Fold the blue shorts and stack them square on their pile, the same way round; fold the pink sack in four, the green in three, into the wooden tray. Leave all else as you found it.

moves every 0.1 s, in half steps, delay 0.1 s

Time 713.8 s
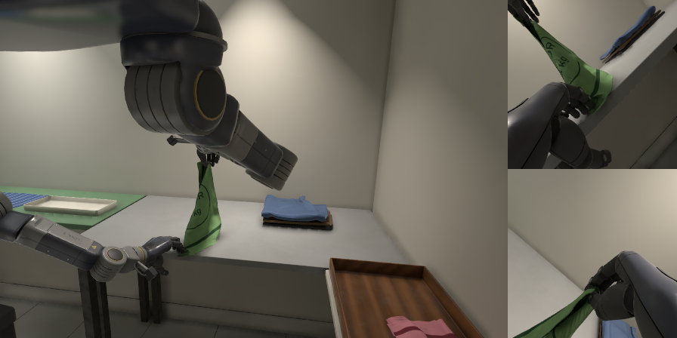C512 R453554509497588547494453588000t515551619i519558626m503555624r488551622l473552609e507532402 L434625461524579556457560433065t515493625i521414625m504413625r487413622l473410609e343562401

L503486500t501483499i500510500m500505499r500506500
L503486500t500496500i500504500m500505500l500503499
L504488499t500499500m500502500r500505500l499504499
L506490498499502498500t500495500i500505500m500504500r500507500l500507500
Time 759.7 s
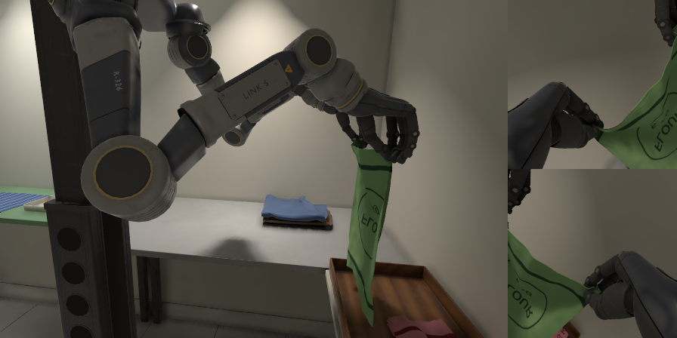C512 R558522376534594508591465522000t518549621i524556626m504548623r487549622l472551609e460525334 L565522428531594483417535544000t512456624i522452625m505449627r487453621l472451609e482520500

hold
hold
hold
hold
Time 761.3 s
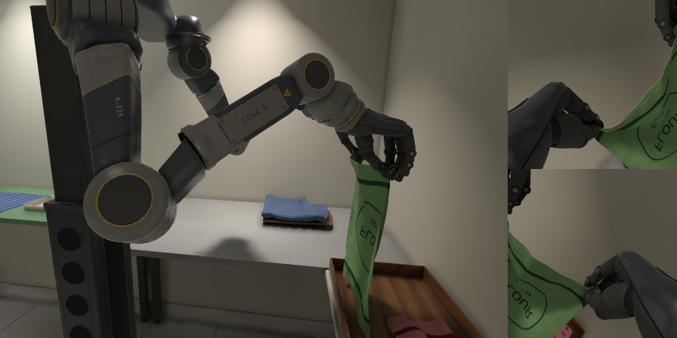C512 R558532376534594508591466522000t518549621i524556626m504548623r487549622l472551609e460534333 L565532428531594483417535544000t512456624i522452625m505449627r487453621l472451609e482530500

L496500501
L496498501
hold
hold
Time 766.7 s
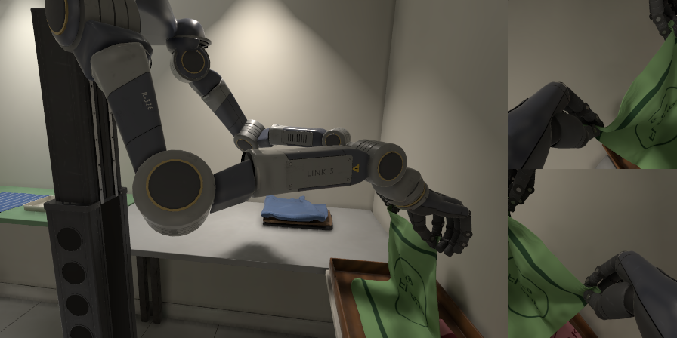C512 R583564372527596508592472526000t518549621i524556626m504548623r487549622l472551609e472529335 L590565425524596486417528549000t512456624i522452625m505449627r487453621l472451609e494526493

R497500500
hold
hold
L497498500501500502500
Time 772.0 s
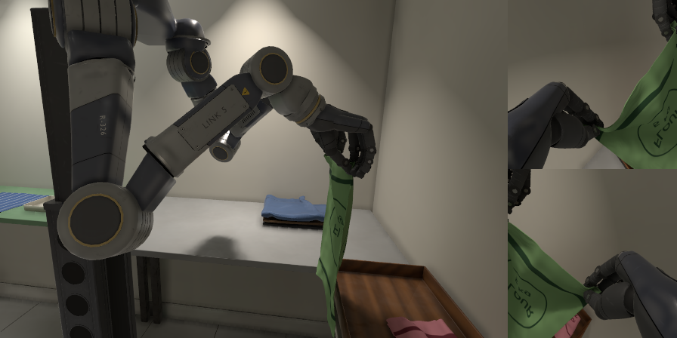C512 R542529377531595509592468524000t518549621i524556626m504548623r487549622l472551609e450539337 L549530430528595484418533546000t512456624i522452625m505449627r487453621l472451609e472535501

hold
hold
hold
hold
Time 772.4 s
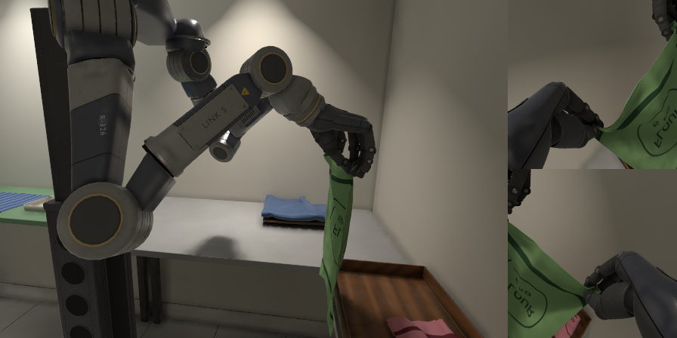C512 R542529377531595509592468524000t518549621i524556626m504548623r487549622l472551609e450539337 L549530430528595484418533546000t512456624i522452625m505449627r487453621l472451609e472535501

hold
hold
hold
hold
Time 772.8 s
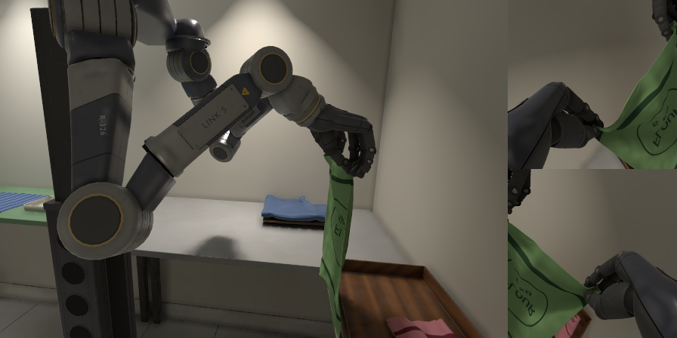C512 R542529377531595509592468524000t518549621i524556626m504548623r487549622l472551609e450539337 L549530430528595484418533546000t512456624i522452625m505449627r487453621l472451609e472535501

hold
hold
hold
hold
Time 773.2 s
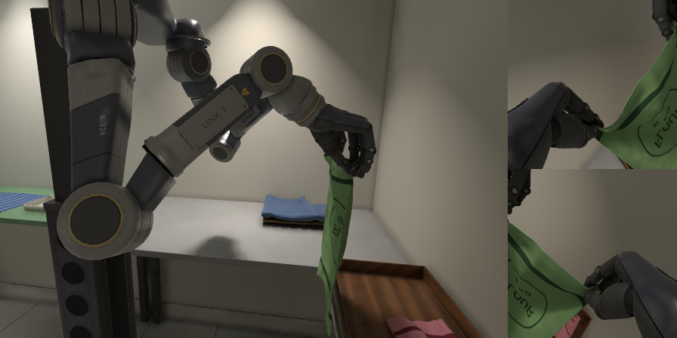C512 R542529377531595509592468524000t518549621i524556626m504548623r487549622l472551609e450539337 L549530430528595484418533546000t512456624i522452625m505449627r487453621l472451609e472535501

hold
hold
hold
hold
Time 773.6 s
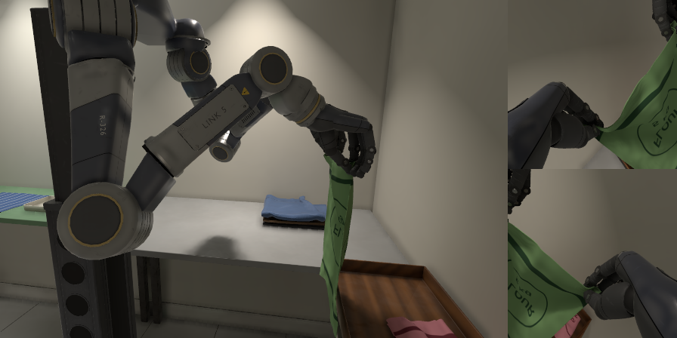C512 R542529377531595509592468524000t518549621i524556626m504548623r487549622l472551609e450539337 L549530430528595484418533546000t512456624i522452625m505449627r487453621l472451609e472535501

hold
hold
hold
hold
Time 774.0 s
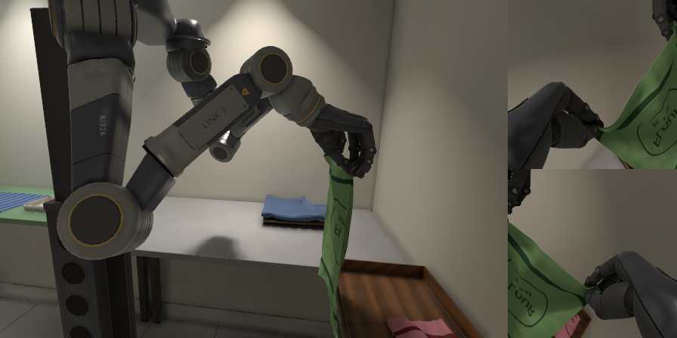C512 R542529377531595509592468524000t518549621i524556626m504548623r487549622l472551609e450539337 L549530430528595484418533546000t512456624i522452625m505449627r487453621l472451609e472535501

hold
hold
hold
R503498500 L503498500
R510498500 L510500500
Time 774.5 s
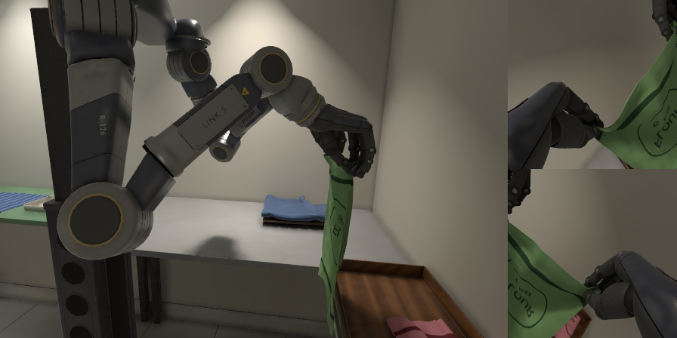C512 R542529377531595509592468524000t518549621i524556626m504548623r487549622l472551609e450539337 L549530430528595484418533546000t512456624i522452625m505449627r487453621l472451609e473535501

R518500497 L518500497
R524500495 L525498497
R529500496499502498500 L530498498
R534500495 L534500495
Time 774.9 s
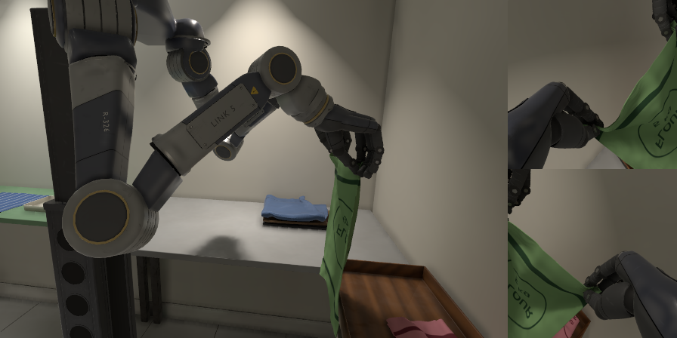C512 R548529377531595508592468524000t518549621i524556626m504548623r487549622l472551609e454537335 L554530429528595484418532547000t512456624i522452625m505449627r487453621l472451609e477533501

R536500496 L536500496
R535502497 L535500494
R534504495 L534502495
R535504494 L534504495
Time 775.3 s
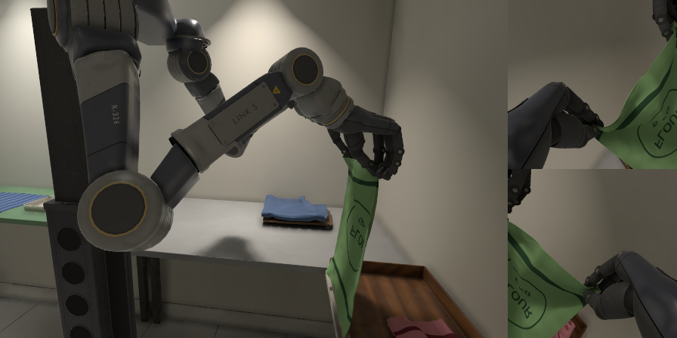C512 R555530376532595508592467523000t518549621i524556626m504548623r487549622l472551609e460534332 L562531428528595484418532547000t512456624i522452625m505449627r487453621l472451609e483529501

R534510495500500500500 L535510497e526484501
R534514495 L534514495500500500500
R532516494498500501500 L534516495
R531516495 L532516496501500502500
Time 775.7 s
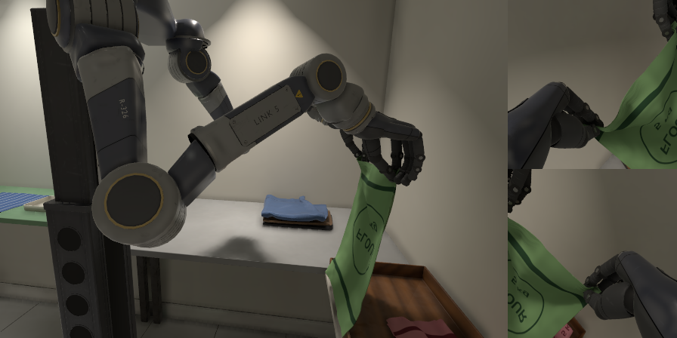C512 R564533375531595508592468524000t518549621i524556626m504548623r487549622l472551609e465531331 L571534427528595484417532546000t512456624i522452625m505449627r487453621l472451609e488527501

R529518496501500502500e520486493 L529520496
R529520496 L529520496
R528524494500500500500 L528522497500502500500
R526524496498498501500 L526524496
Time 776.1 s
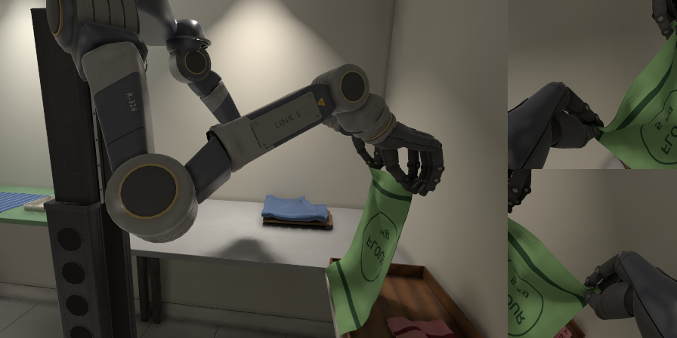C512 R571538374529595508592469524000t518549621i524556626m504548623r487549622l472551609e468529331 L578539426526595485417530547000t512456624i522452625m505449627r487453621l472451609e491525499

R525526497 L525526497
R525526497 L525526497501502502500
R523528498500500500500 L523528498
R523528498 L523528498
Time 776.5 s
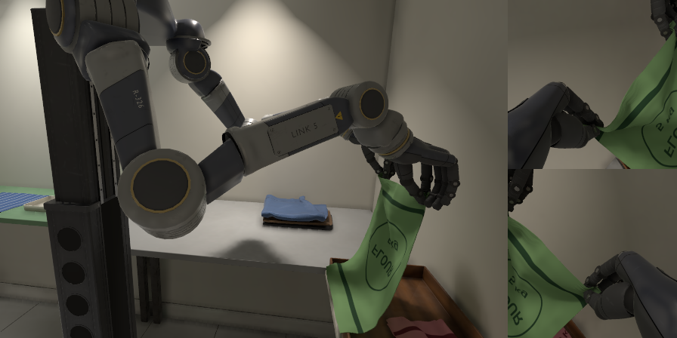C512 R577544373528596508592471525000t518549621i524556626m504548623r487549622l472551609e471528331 L584545426525596485418529548000t512456624i522452625m505449627r487453621l472451609e494524498

R522530496500500503500 L520530497501500502500
R519530496 L520530497
R518530497500500503500 L519530496501500502500
R518532497498500504500 L518532497504500502500
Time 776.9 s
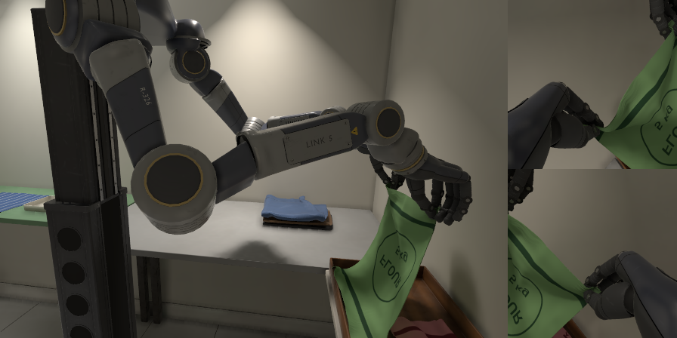C512 R582550372527596508593472525000t518549621i524556626m504548623r487549622l472551609e474527332 L589551425524596486417528549000t512456624i522452625m505449627r487453621l472451609e496523495

R516532498498500504500 L515532497504500505500e519486489
R513532498499500506500 L513532498504500505500e519484489
R512528499498500507500 L512528499504500505500
R509524499498500507500i495477490 L507524500504500505500
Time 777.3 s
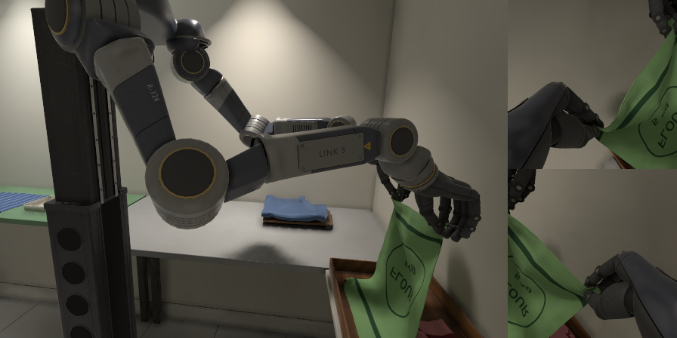C512 R585558372522597506594477526000t518549621i524556626m504548623r487549622l472551609e477525334 L592559425520597488416523549000t512456624i522452625m505449627r487453621l472451609e500521493

R504518499 L504516499504500505500
R500512500500502503500 L502512499
R498504501t503526485 L499506498501500502500
R498500501498500501500
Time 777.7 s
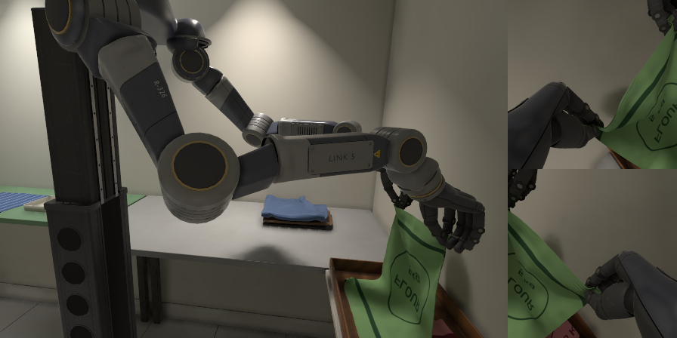C512 R587562372519598505595480526000t517549621i523557627m504548622r487549622l472551609e479524335 L594563424517598490416520550000t512456624i522452625m505449627r487453621l472451609e501520491

Ri497476489
Rl500499500
Rr500499500
hold
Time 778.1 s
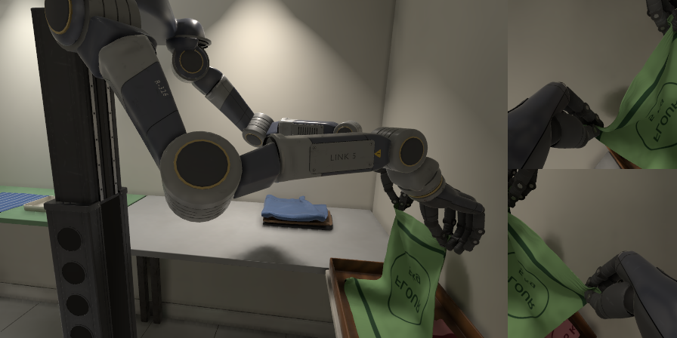C512 R587562372519598505595481526000t516549621i521558627m504549623r487548622l472550609e479524335 L594563424517598491415519550000t512456624i522452625m505449627r487453621l472451609e501520491

R497498500
hold
hold
hold
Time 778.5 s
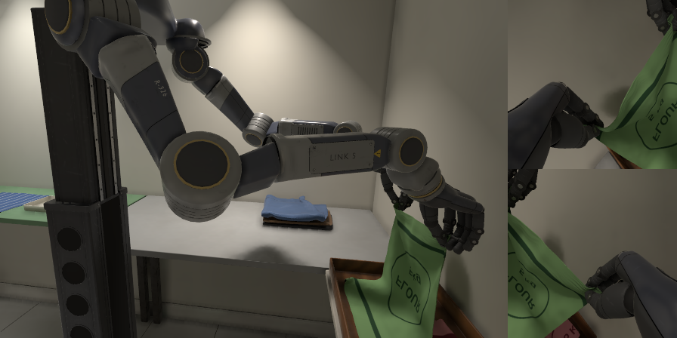C512 R587562372519598505595481526000t516549621i521558627m504549623r487548622l472550609e479524335 L594563424517598491415519550000t512456624i522452625m505449627r487453621l472451609e501520491

hold
hold
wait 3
R497496500e507502492 L497496500e506504501
Re507508492 Le507510502
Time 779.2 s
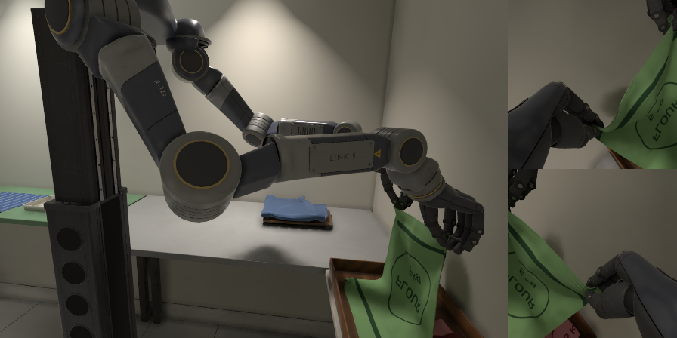C512 R587562372519598505595481526000t516549621i521558627m504549623r487548622l472550609e479524334 L594563424517598491416519550000t512456624i522452625m505449627r487453621l472451609e501520491

Re508514494 Le507514502
Re509516496 L498496501e508516501
Re509520496 Le510520503
R498496501e511522495 Le510522503
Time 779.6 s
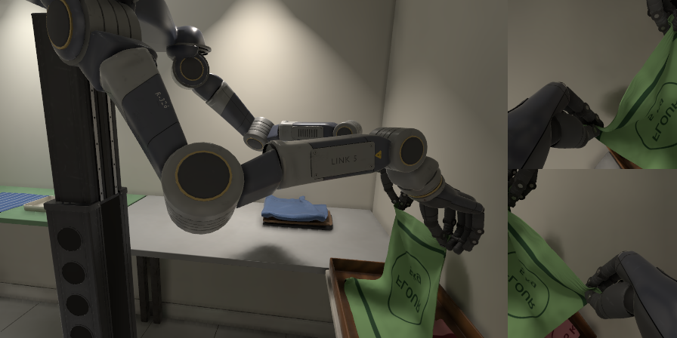C512 R587562372519598505595481526000t516549621i521558627m504549623r487548622l472550609e481528333 L594562425517598491415519550000t512456624i522452625m505449627r487453621l472451609e503524492

Re511524495 Le511522502
Re511524495 Le512522503
Re512524493 Le512524503
Re514524495 Le513524501
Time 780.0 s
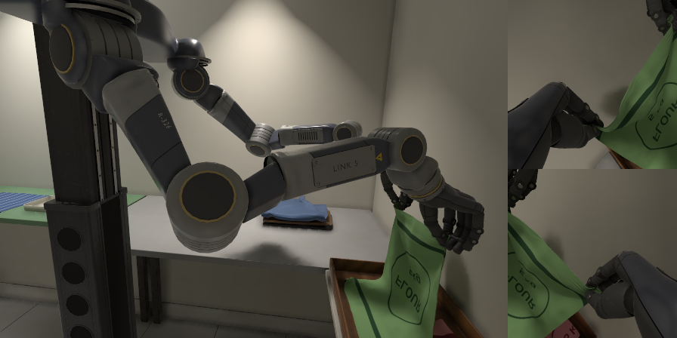C512 R587562372519598505595481526000t516549621i521558627m504549623r487548622l472550609e482534331 L594563424517598491415519550000t512456624i522452625m505449627r487453621l472451609e504530493

Re512524496 Le513524501
Re514524495 Le513522501
Re514524495 Le513522501
Re514522495 Le513522501
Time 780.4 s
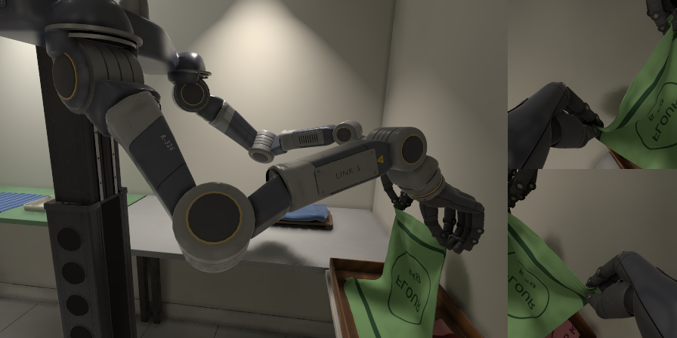C512 R587562372519598505595481526000t516549621i521558627m504549623r487548622l472550609e485540330 L594562425517598491415519550000t512456624i522452625m505449627r487453621l472451609e507536494

R497498500e512518496 Le512518499
Re510516497 Le509514499
Re509512499 Le509512499
R498500501 L497500500
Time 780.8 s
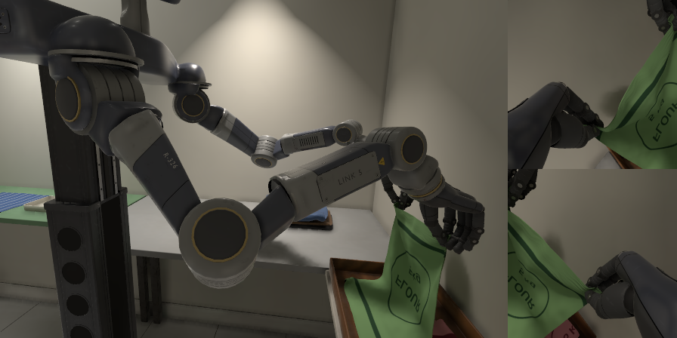C512 R587562372519598505595481526000t516549621i521558627m504549623r487548622l472550609e487544329 L594562425517598491415519550000t512456624i522452625m505449627r487453621l472451609e508539495

Re506506501 Le506506498
hold
hold
hold
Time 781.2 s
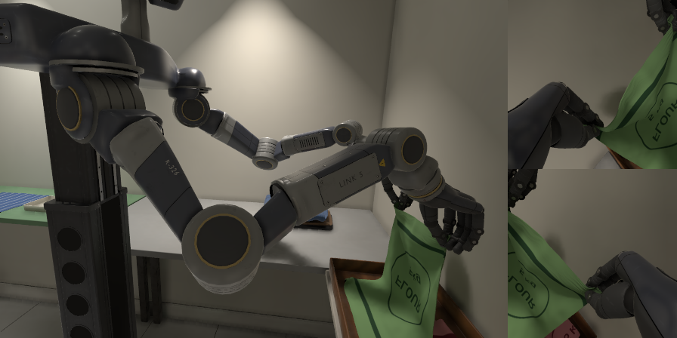C512 R587562372519598505595481526000t516549621i521558627m504549623r487548622l472550609e487545329 L594562424517598491415519550000t512456624i522452625m505449627r487453621l472451609e509540495

hold
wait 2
R497500500 L498502501
R496504501 L496506501
R493510500 L493510500
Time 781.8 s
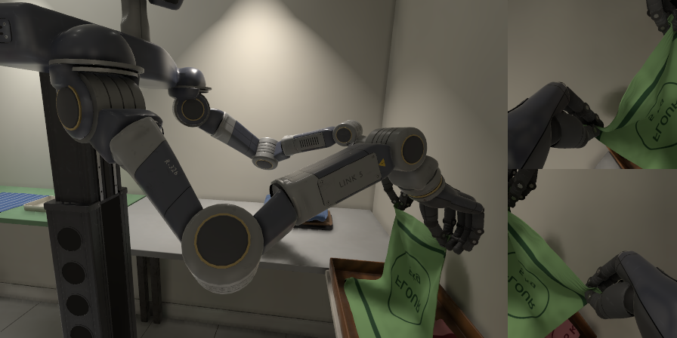C512 R587562372519598505595481526000t516549621i521558627m504549623r487548622l472550609e487545329 L594563425517598491415519550000t512456624i522452625m505449627r487453621l472451609e509541495

R488514501 L488514501498500501500
R484518502 L484520502
R480526503 L480526503
R478528504 L477528502
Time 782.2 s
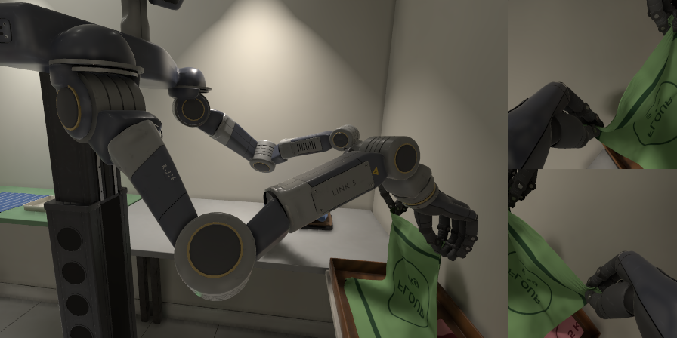C512 R584567372519598505595481526000t516549621i521558627m504549623r487548622l472550609e484549329 L591568425517598490415519550000t512456624i522452625m505449627r487453621l472451609e506544496

R475528503 L475528503
R472526503 L472526503
R471524504 L471526504
R469524505 L468524504
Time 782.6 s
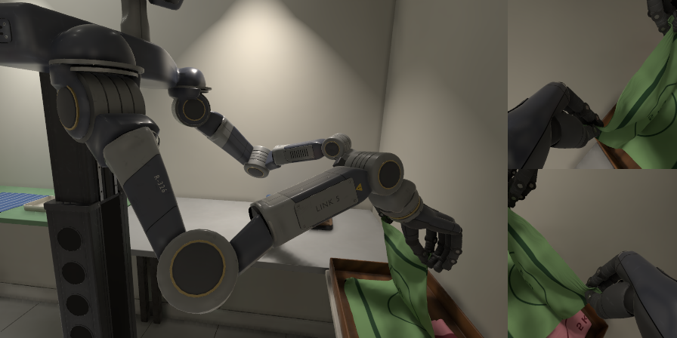C512 R578573373519598505595481526000t516549621i521558627m504549623r487548622l472550609e478554329 L585574425517598490415519550000t512456624i522452625m505449627r487453621l472451609e501550497

R472520503 L471520504
R475516503 L475516503
R481510501 L482512503
R485506503 L486508501e495502506
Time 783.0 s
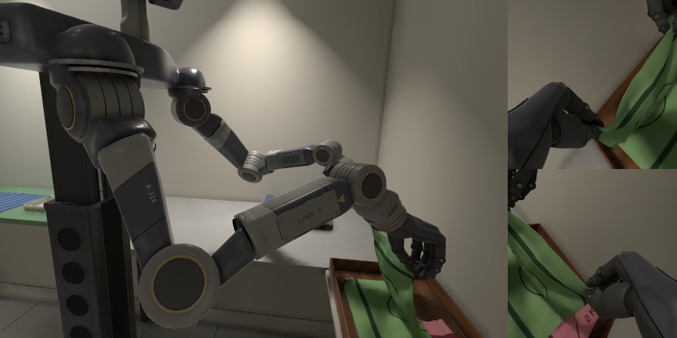C512 R573577373519598505595480526000t516549621i521558627m504549623r487548622l472550609e473558330 L580578426517598490415519550000t512456624i522452625m505449627r487453621l472451609e496554498

R491502501 L491502501
hold
hold
hold
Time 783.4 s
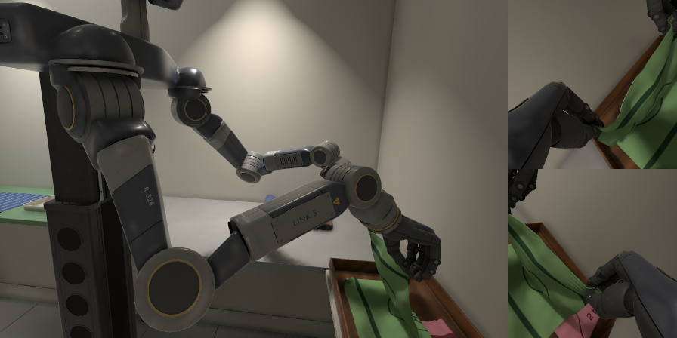C512 R572577374519598505595481526000t516549621i521558627m504549623r487548622l472550609e473559330 L579578426516598490415519550000t512456624i522452625m505449627r487453621l472451609e496554499

hold
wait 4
R493502500 L493502500
R488504501 L488506501
R484508502 L484510502
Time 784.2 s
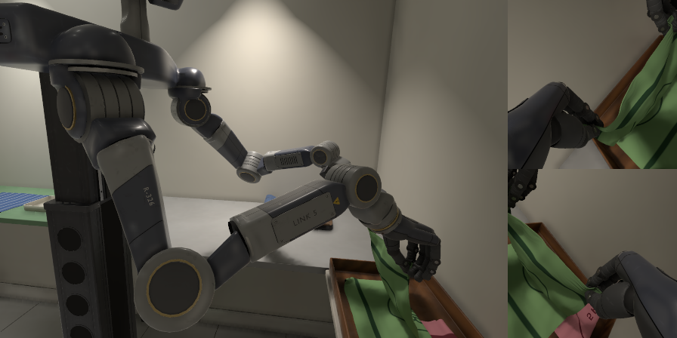C512 R571578374519598505595481526000t516549621i521558627m504549623r487548622l472550609e472559330 L578579426516598490415519550000t512456624i522452625m505449627r487453621l472451609e495554499

R480510503502498499500 L480512503499500498500
R474514504e474514499 L474514504
R471514504500500497500e471516501 L469516505499500498500
R469516505500500497500 L468518504500500497500
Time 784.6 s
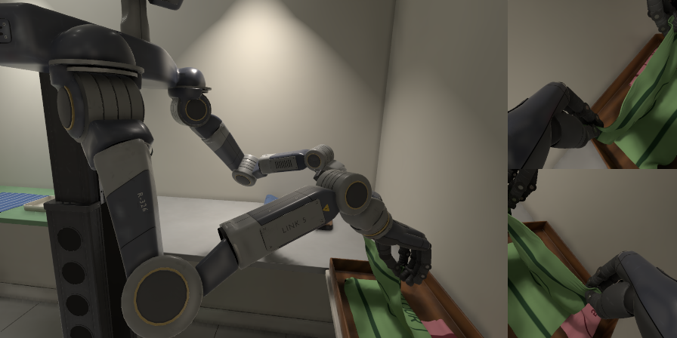C512 R567580374519598506594480527000t516549621i521558627m504549623r487548622l472550609e466563331 L574581427517598489415520549000t512456624i522452625m505449627r487453621l472451609e490558500

R466518505500500497500 L468520504500500497500
R465518503 L466520505499500498500
R464516504502500499500 L465518506499500498500
R462514506500500497500 L460516507499500498500
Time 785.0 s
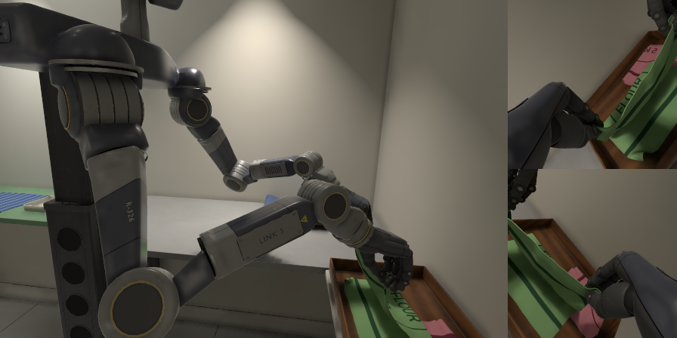C512 R560584375521598506594478526000t516549621i521558627m504549623r487548622l472550609e457568334 L567586428519597489416522549000t512456624i522452625m505449627r487453621l472451609e481564500

R460516507500500497500 L458514506498502497500
R460516507500500497500t504526484 L459516505
R464516504500500497500 L465516506499500498500e455518496
R472518503 L474518504e465514496
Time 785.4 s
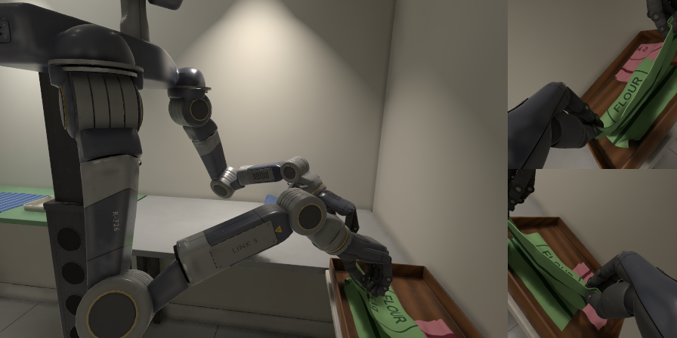C512 R552588376524597507593476526000t516549621i521558627m504549623r487548622l472550609e447573341 L559589429521597487417525549000t512456624i522452625m505449627r487453621l472451609e469569498

R484520502 L484520502499500498500e474512494
R496526501 L494528499e482508493
R502532499502500499500 L503534500e491504494
R507532500 L509532499e500500497
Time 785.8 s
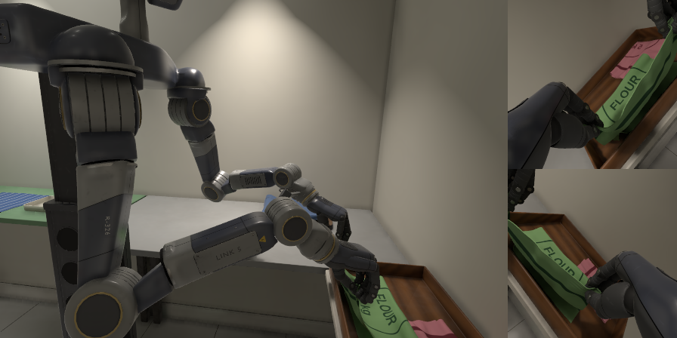C512 R550593376524597507593475526000t516549621i521558627m504549623r487548622l472550609e442575345 L557595429522597487417526549000t512456624i522452625m505449627r487453621l472451609e465571497

R512530499 L510528497
R518526497 L516524498
R522522496 L522522499
R526518496498500501500 L528518497501500502500
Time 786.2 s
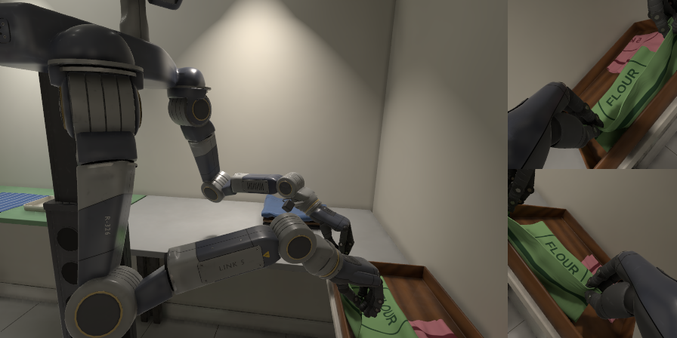C512 R553600376524597508593475526000t516549621i521558627m504549623r487548622l472550609e444575343 L560601429522597487417526549000t512456624i522452625m505449627r487453621l472451609e467571497

R529516496 L531516495
R529512496 L528512494
R525508497500500500500 L525508497
R520504497 L520504497500500500500
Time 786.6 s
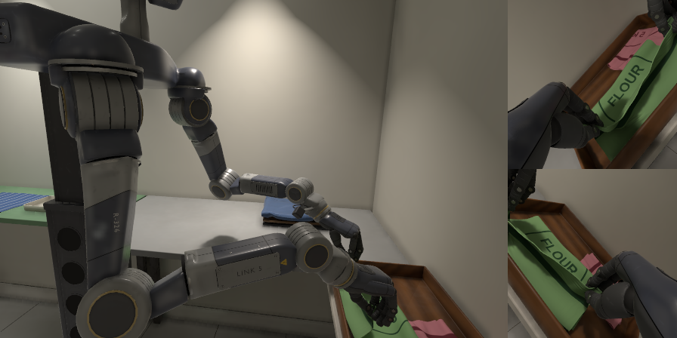C512 R560603375523597507593476526000t516549621i521558627m504549623r487548622l472550609e451572339 L567605428521597488416524549000t512456624i522452625m505449627r487453621l472451609e475568497

R513500498500500500500e523488483 L513502498
R507498500 L507498500
L501498502
hold
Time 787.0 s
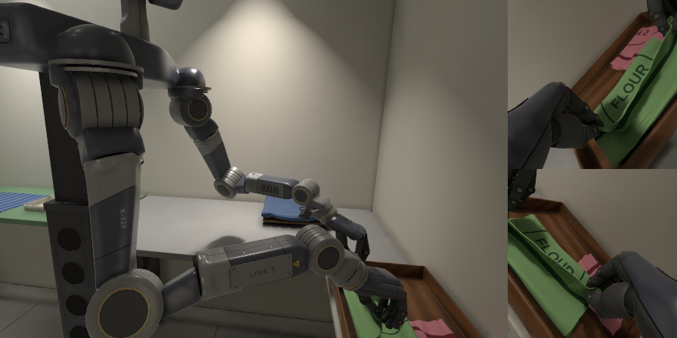C512 R563604375523597507594476526000t516549621i521558627m504549623r487548622l472550609e454571337 L570605427521597488416524549000t512456624i522452625m505449627r487453621l472451609e477567497

R497498500
hold
hold
R501500502 L502500499501500502500
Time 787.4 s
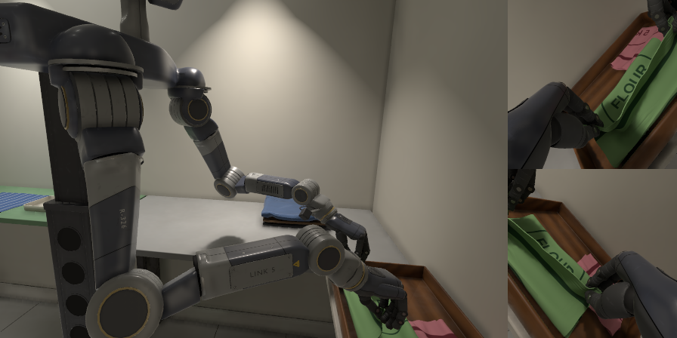C512 R562604375523597507593476526000t516549621i521558627m504549623r487548622l472550609e454571337 L570605427521597487416524549000t512456624i522452625m505449627r487453621l472451609e477567497

R506502501500498503500 L504502499502502503500
R509502499499496506500 L509506499504504505500
R513504498498496507500 L513508498505506506500
R516506498496496508500 L515510497505508506500
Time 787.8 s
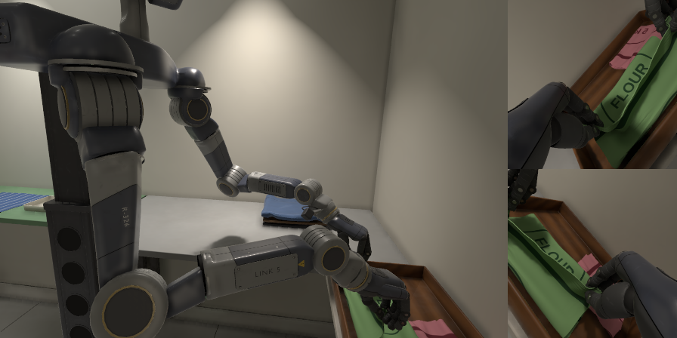C512 R565605374519598506594480528000t516549621i521558627m504549623r487548622l472550609e458568335 L572607427517598490417520552000t512456624i522452625m505449627r487453621l472451609e482565497

R519508499495496511500 L518510497506508508500
R519508499497496512500 L519512496507508510500
R519508499495496511500 L519512496507508510500
R517510500495496511500 L516512495507508510500
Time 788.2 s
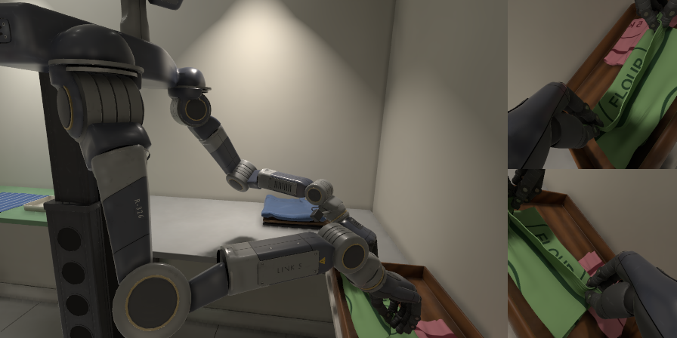C512 R568607374512599504594488531000t516549621i521558627m504550623r487548622l472550609e467564333 L575609426510599493419512557000t512456624i522452625m505449627r487453621l472451609e491559497

R517510500497496512500 L516512495507508510500e545468487
R513508501495496511500 L515510497507506510500
R510506500497496510500m501494497 L513508498506506508500
R507504500498498507500 L508506497505504506500
